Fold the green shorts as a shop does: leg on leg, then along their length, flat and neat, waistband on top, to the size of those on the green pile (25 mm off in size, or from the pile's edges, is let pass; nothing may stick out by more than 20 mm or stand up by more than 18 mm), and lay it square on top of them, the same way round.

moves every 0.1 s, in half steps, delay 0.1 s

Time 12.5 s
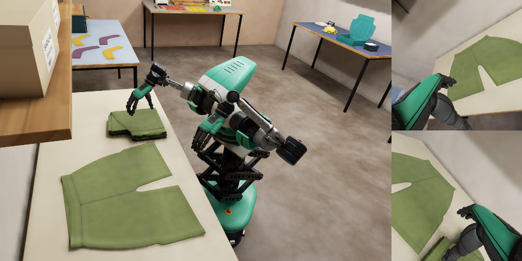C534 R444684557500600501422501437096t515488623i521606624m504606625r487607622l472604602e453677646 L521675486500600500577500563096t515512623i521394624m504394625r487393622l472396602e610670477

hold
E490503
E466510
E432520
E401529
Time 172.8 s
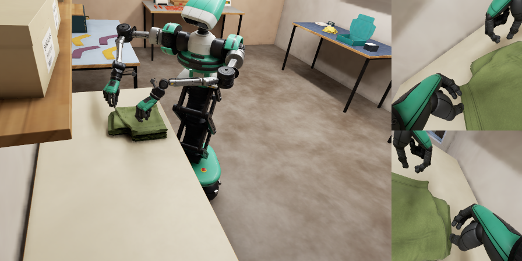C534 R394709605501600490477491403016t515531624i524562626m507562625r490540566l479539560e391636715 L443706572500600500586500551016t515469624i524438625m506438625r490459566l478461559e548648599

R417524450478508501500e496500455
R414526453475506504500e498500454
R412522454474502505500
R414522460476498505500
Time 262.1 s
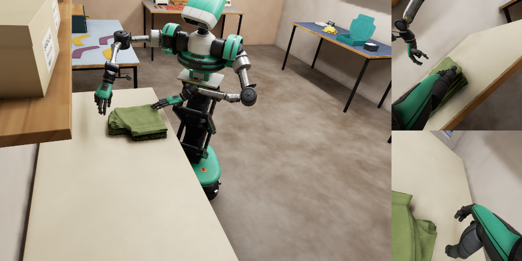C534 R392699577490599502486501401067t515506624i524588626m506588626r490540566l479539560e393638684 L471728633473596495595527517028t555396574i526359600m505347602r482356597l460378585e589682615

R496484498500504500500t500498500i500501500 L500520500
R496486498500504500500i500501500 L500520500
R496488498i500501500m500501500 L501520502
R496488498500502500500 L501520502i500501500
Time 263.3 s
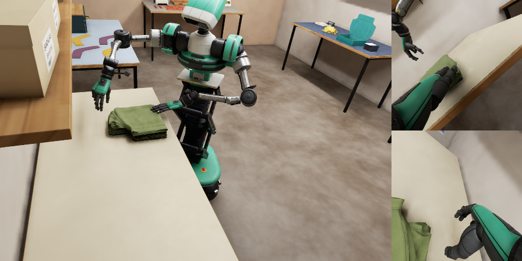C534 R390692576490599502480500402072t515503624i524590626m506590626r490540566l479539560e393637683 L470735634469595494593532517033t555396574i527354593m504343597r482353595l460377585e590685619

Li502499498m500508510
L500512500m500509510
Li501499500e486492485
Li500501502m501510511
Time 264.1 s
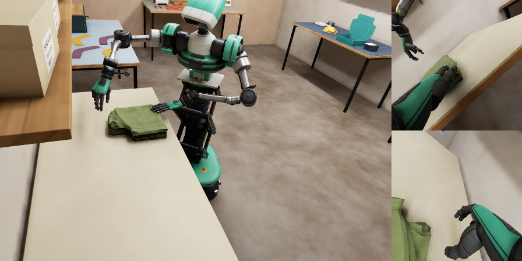C534 R390692576490599502480500402072t515503624i524590626m506590626r490540566l479539560e393637683 L470735634469595494593532517033t555396574i528354592m504344598r482354596l460377585e590685619

L502490499i499505507m501512513l501500500
L502486499i499504505m501511511
L500480500
L499478498i499501501r500499499
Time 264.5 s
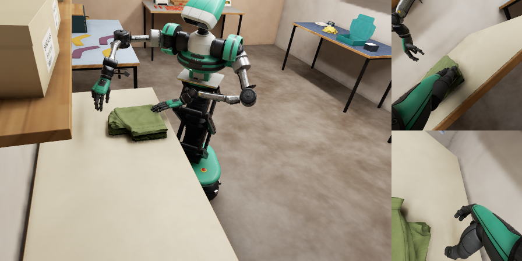C534 R390692576490599502480500402072t515503624i524590626m506590626r490540566l479539560e393637683 L470733634470595494594530517028t555396574i527358599m505349604r483358600l460377585e589684617

L498476497i500498497m500503503r499497497
L498476497i500497496m500499500
L495478496m500495495
L490482493m499493493
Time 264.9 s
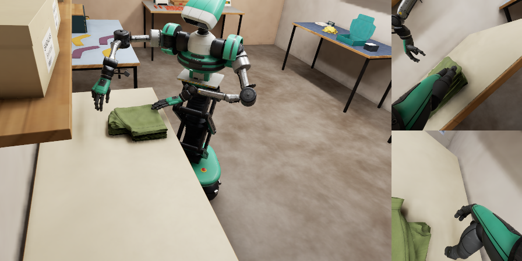C534 R390692576490599502480500402072t515503624i524590626m506590626r490540566l479539560e393637683 L470728633473596495594528517025t555396574i527358598m505355611r482356598l460377585e588682615

L477486490500498500500m499494493
L463490485500496500500m499496495
L450492480500494500500
L437492477500494500500m500499499e439500489
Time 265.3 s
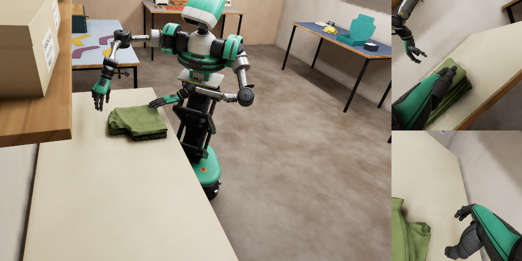C534 R390692576490599502480500402072t515503624i524590626m506590626r490540566l479539560e393637683 L466725631473596495594528518029t555396574i527357597m504348604r482356598l460377585e583681613

L431492475500494500500
L431494475500492500500
L433500475498492501500
L436502476500494503500
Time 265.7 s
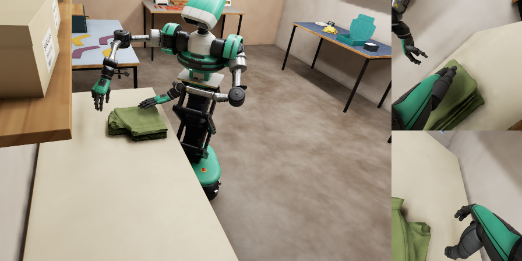C534 R390692576490599502480500402072t515503624i524590626m506590626r490540566l479539560e393637683 L451723626474596494593527523030t555396574i527357597m504347602r482356598l460377585e569682612

L436506476500494503500
L436508476500494503500
L441510479500494503500
L449514483497494502500
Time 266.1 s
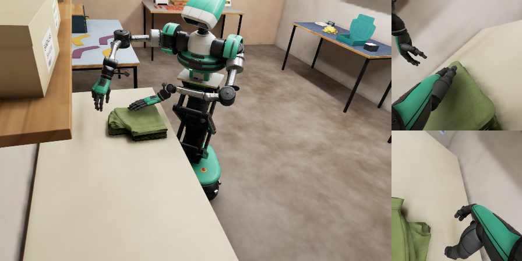C534 R390692576490599502480500402072t515503624i524590626m506590626r490540566l479539560e393637683 L436725620473596492592528528030t555396574i527357597m504347602r482356598l460377585e556682613

L463518488497496502500e464500512
L476520491500496503500e477502510
L484524492500498503500
L488530497500498503500
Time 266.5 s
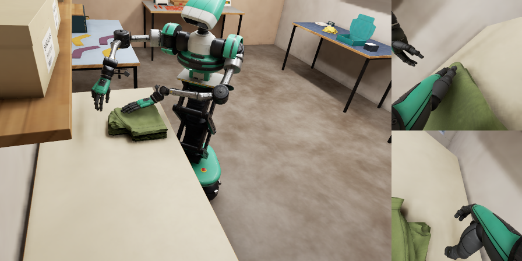C534 R390692576490599502480500402072t515503624i524590626m506590626r490540566l479539560e393637683 L427728617473596491591529531030t555396574i527357597m504347602r482356598l460377585e548683616

L489528498
L492526499
L490522497498500501500
L491520494500498500500
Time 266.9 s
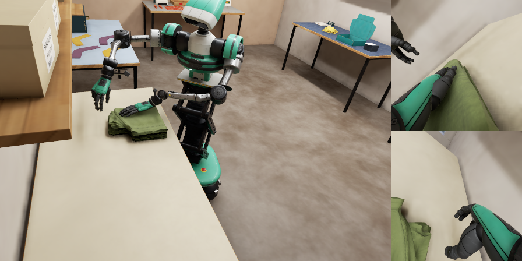C534 R390692576490599502480500402072t515503624i524590626m506590626r490540566l479539560e393637683 L425734616471595490590531531031t555396574i527356596m504345600r482355597l460377585e545685619

L489518496m501502503
L488518494t501500500i500501502m501503504
L488518494i500502503m501504505
L488518494502498493500i500503504r501502503
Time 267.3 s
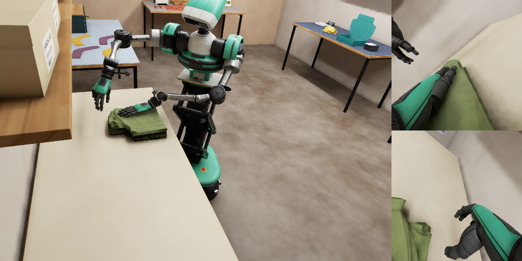C534 R390692577490599502480500402072t515503624i524590626m506590626r490540566l479539560e394637683 L423735616468594489589534532032t555396574i527355594m504344599r482354596l461377585e544686621

L491518494i500504505m501505506
L491518494i500504505m501506506r501503504l499500501
L490518493i500505506m501506507
L490518493m501506507r500504504
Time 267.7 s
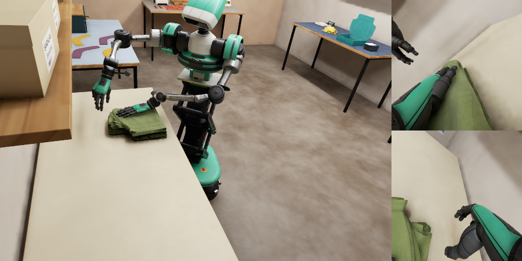C534 R390692577490599502480500402072t515503624i524590626m506590626r490540566l479539560e393637683 L420735615466593488588536532032t556396574i527354594m504345599r482354596l460377585e542686622

L491518494505498486500i500505506m501506507r500504504
L494518495505498486500t499499500i500505506m501506507r500504504
L496520495i500506506m501506507
Lm501506507r500504505
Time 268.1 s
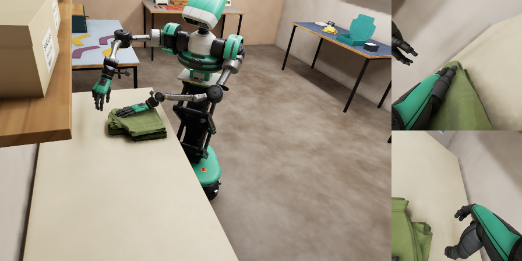C534 R390692577490599502480500402072t515503624i524590626m506590626r490540566l479539560e393637683 L419735615466593487587536532031t556396574i527355596m504346601r483355596l460377585e540686623

Lt501500500l500501500
Lt500500499m501506507l500501499
Lt499500500
Lt499500500i499506506m501507507
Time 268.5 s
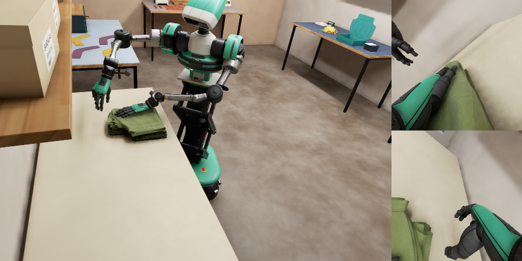C534 R390692577490599502480500402072t515503624i524590626m506590626r490540566l479539560e393637683 L418735615466593487587537532030t557396574i527356596m504346602r483355597l460378585e540686623

Lt498499501l501501501
Ll501501502
hold
Li500505506
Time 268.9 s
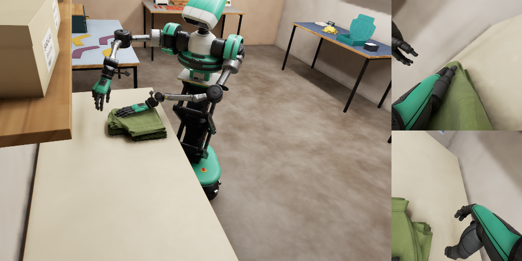C534 R390692577490599502480500402072t515503624i524590626m506590626r490540566l479539560e393637683 L418735615466593487587537532029t555396574i527357596m504347602r482355597l460378585e540686623

Lm502506506l500499500
hold
L503522498i499506507l499499499
hold
L506522498m502507507
L509520498t501501500
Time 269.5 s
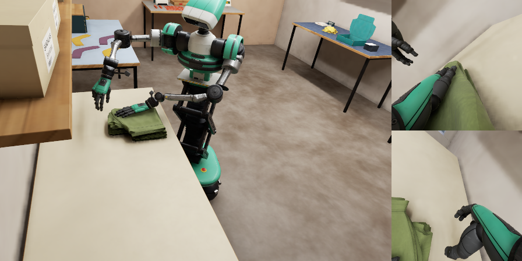C534 R390692577490599502480500402072t515503624i524590626m506590626r490540566l479539560e393637683 L418735615466593487587536532030t555396574i527356596m504346601r482355597l460377585e540686623

L510520500
L513520500m502507508
L513520500r500505505
L516520501m502508509
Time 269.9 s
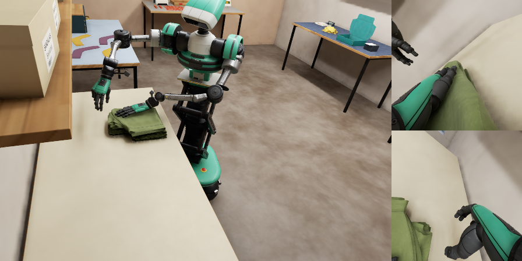C534 R390692576490599502480500402072t515503624i524590626m506590626r490540566l479539560e393637683 L419735615467594488588535532031t556396574i527356596m504346600r483354597l460377585e541686622

L516520501i499508508
L516520501m501509510
L516520501t500499500
Lm501510510r499506506
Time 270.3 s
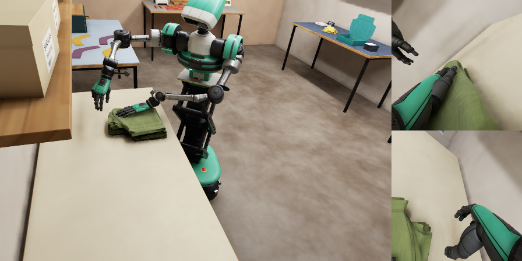C534 R390692576490599502480500402072t515503624i524590626m506590626r490540566l479539560e393637683 L420735615467594488588535532031t556397574i527356596m505345600r483354596l460377585e542686622

L513522500i500508508m501510511
L513522500m501511511
Li500508508
hold
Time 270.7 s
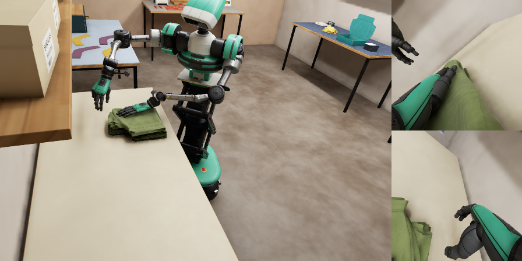C534 R390692576490599502480500402072t515503624i524590626m506590626r490540566l479539560e393637683 L421735615467594488588535532030t556396574i527356596m505345600r483355597l460377585e543686622

Li500508508m501511511r499505506
hold
Lm501512511
Lm501512512
Li500508508l501500500
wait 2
L512514499
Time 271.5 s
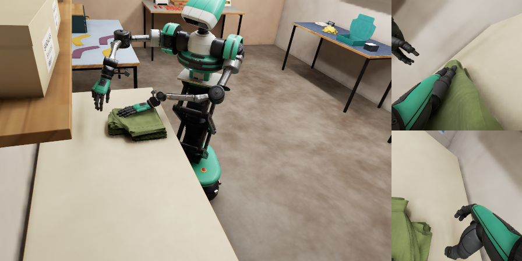C534 R390692576490599502480500402072t515503624i524590626m506590626r490540566l479539560e393637683 L421735616467594488588535532030t556396574i527357597m505346601r483355598l460377585e543686622

L512506499m501512512
L509498498i500507508
L507492500m500511510e496484485
L507486500i499504505r499502502
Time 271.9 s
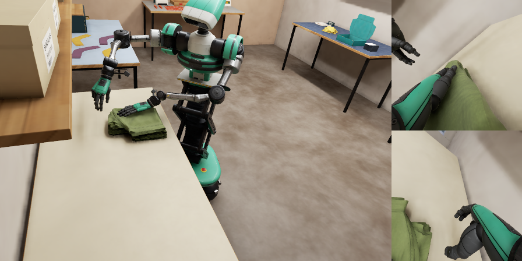C534 R390692576490599502480500402072t515503624i524590626m506590626r490540566l479539560e393637683 L422733616468594488588534532027t556396574i527359600m505349604r482358600l460377585e543686621

L507482500i499502502m500507506r499500500
L507480502502500493500m499503503r500498497
L507478502i500498497m499500501r501496496
L509480506502500496500i500496495m499497498r501497496
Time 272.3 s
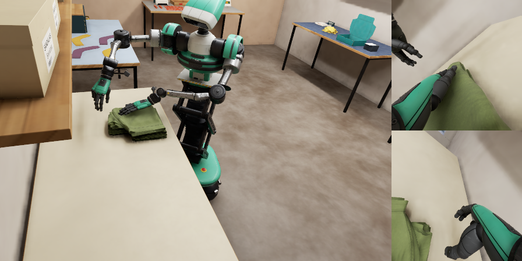C534 R390692576490599502480500402072t515503624i524590626m506590626r490540566l479539560e393637683 L423729616471595489589531533022t556396574i526363604m505356611r481359601l460377585e544683618

L515480506i500494494m500493493
L528482511502502499500r500499499
L543486517m500494494
L556490520500504497500i500499499
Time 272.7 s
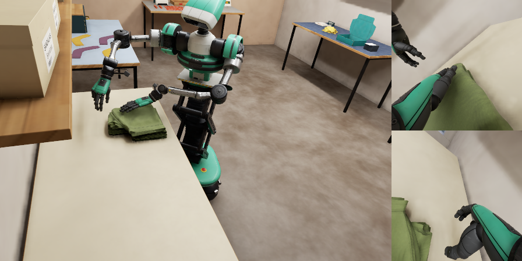C534 R390692576490599502480500402072t515503624i524590626m506590626r490540566l479539560e393637683 L427725617473596490590529533028t556396574i526356597m504350605r482355597l460377585e547683616

L560490522500504497500i501499498m500499498
L560496522500504497500e553500487
L558502524500504497500e552498488
L560506522500504497500i500499498m500499499
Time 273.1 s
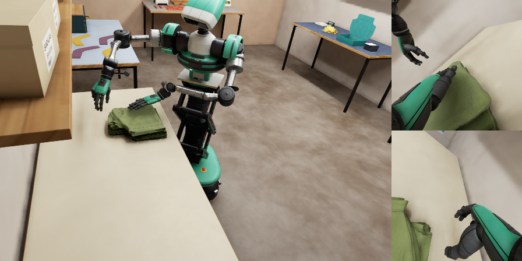C534 R390692576490599502480500402072t515503624i524590626m506590626r490540566l479539560e393637683 L438723621473596491591528531029t556396574i527356597m504347603r482355597l461377585e558684614

L560508522503504498500
L550510520503504498500
L537512515500504497500
L523514507i500498497
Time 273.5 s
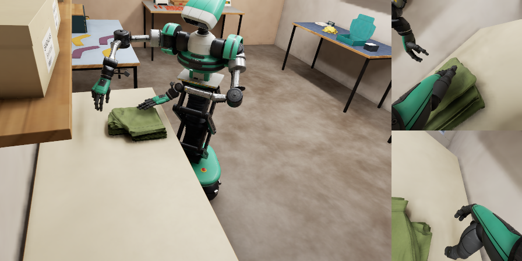C534 R390692576490599502480500402072t515503624i524590626m506590626r490540566l479539560e393637683 L452725627475596493592526528029t556396574i527359600m504346602r482355597l461377585e569684614

L511514502
L506516501500502500500
L506518501
L504520499
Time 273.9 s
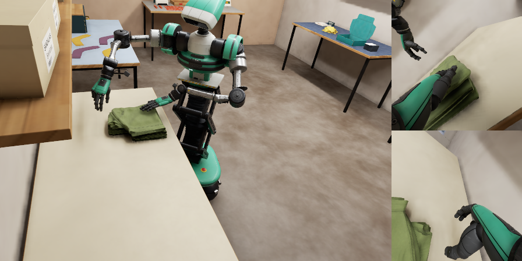C534 R390692576490599502480500402072t515503624i524590626m506590626r490540566l479539560e393637683 L455728628475597493593526527028t556396574i526359600m504346602r482355597l461377585e573685614

L503520500
L501518502500502500500
L501518502
L503520500i501497496
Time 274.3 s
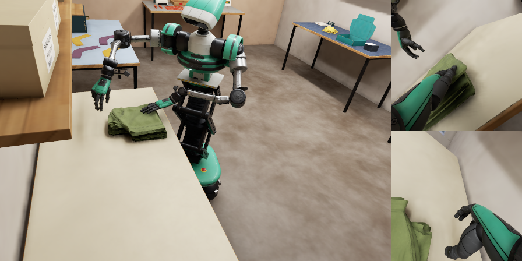C534 R390692576490599502480500402072t515503624i524590626m506590626r490540566l479539560e393637683 L456732628475596493593526526029t556396574i526359600m504346601r482355597l461377585e573686616

L503520500i501497496
L503516500i501498497m501502503r500501501
L506512501i502498496m501504504r501502502
L507510500i502499497m501505506r501503503
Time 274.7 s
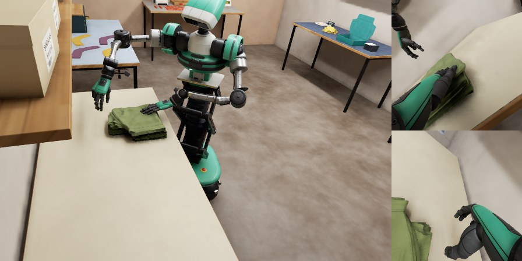C534 R390692576490599502480500402072t515503624i524590626m506590626r490540566l479539560e393637683 L456734628473596492592528525032t556396574i526355595m504344598r482353595l461377585e575687617

L507510500i502500497
L510510500i501499497m501506507r500504504
L513510500i501500497m500507508r500504505
L516510501i500502500m500508509r500505505l499500501
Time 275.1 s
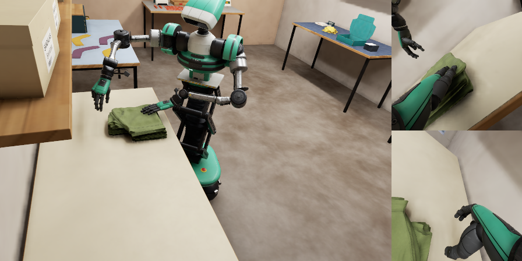C534 R390692576490599502480500402072t515503624i524590626m506590626r490540566l479539560e393637683 L456734627473596492592528525033t556396574i527353593m504343598r483353595l461377584e575687617

L516510501i500503503m500508510r500505506
L514510499i500503504m500509510
L514510499i500502504m500510511r500505506l500501501
L517510499i499502504m499511511r499506506e505492494
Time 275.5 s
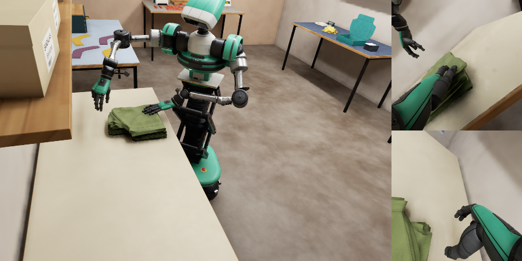C534 R390692576490599502480500402072t515503624i524590626m506590626r490540566l479539560e393637683 L458734627473596492593529525032t556396574i528355592m505343598r483354595l460377585e577687617

L517512499i499501502m499511511r499506506
L517514499i499502504
L516514498i499503505m499511511r499505506
L516514498
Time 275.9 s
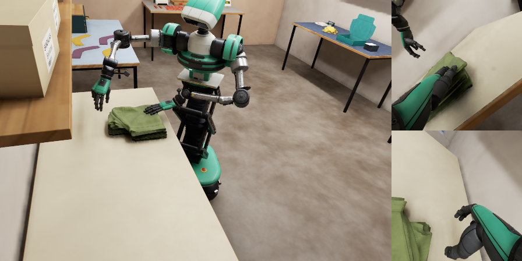C534 R390692576490599502480500402072t515503624i524590626m506590626r490540566l479539560e393637683 L460734627472596492593529524031t556396574i527355594m505345600r483355597l460377585e579686616

L516514498i499504505m499511512
L514514499i499504505m499511512
L512514499
Li499504505m499512512
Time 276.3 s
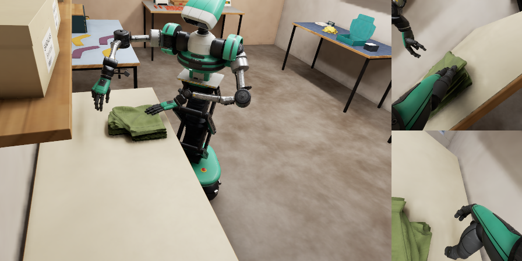C534 R390692576490599502480500402072t515503624i524590626m506590626r490540566l479539560e393637683 L462734628472596492593529524031t556396574i527355596m505345601r482355597l460377585e581686616

Li499505505
Li500504504m499512512
L510516497i500504504m499512512r500505505
L510514497i500504504
L509508498
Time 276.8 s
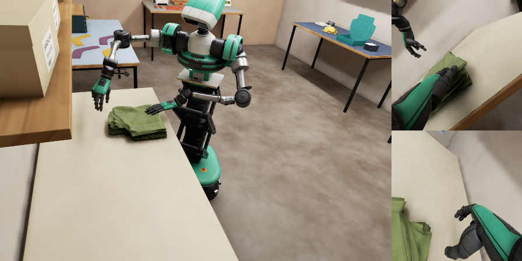C534 R390692576490599502480500402072t515503624i524590626m506590626r490540566l479539560e393637683 L462734627471596492592530524030t556396574i527356596m505346601r482356598l460377585e581686616

L509502498m499512512
L508496497
L506490498m498511510r500502503
L504486499r500501501
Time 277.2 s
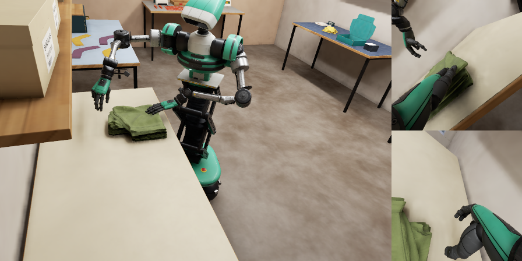C534 R390692576490599502480500402072t515503624i524590626m506590626r490540566l479539560e393637683 L463732627473596492593528524028t556396574i527359599m505349604r482358600l460377585e582685616

L503484500i500499499m498507506
L500482500502498499500i500497497m499504503r500497497
L498480501m499500500r500496496
L498482501500500500500i500498498m500498498
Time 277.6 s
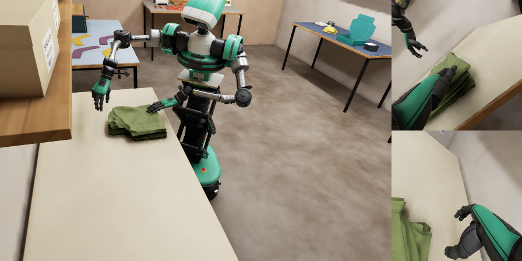C534 R390692576490599502480500402072t515503624i524590626m506590626r490540566l479539560e393637683 L463729627474596493593527525024t556396574i527359599m503356611r482358601l460377585e581684615

L496486505m501493494r500499498
L491490512500500503500m501492493r500500499
L484492522m501494494
L474496535498500504500m501497497
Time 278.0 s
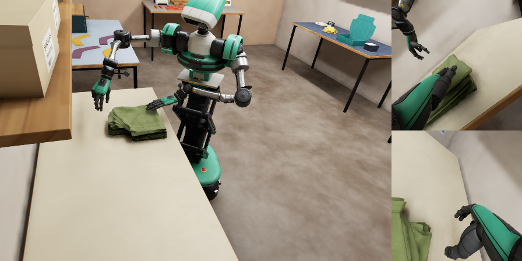C534 R390692576490599502480500402072t515503624i524590626m506590626r490540566l479539560e393637683 L462726629473596493593528525028t556396574i527357597m504349605r482355598l460377585e580684614

L468498547498502504500e465520514
L464498552499502506500m500500499e459520516
L463498553499502506500m500500499
L466502554498502504500m500499499
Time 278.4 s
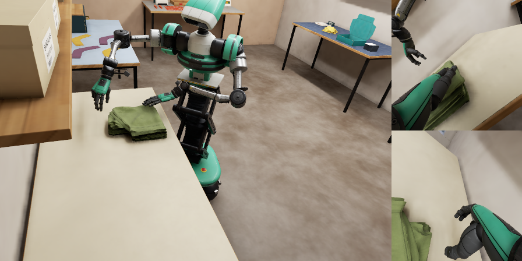C534 R390692576490599502480500402072t515503624i524590626m506590626r490540566l479539560e393637683 L456725638470595492592531524029t556396574i527357597m504347603r482356597l460377585e573688617

L469502551498502504500
L470506550500502503500
L472508552500502503500
L475512549500502503500
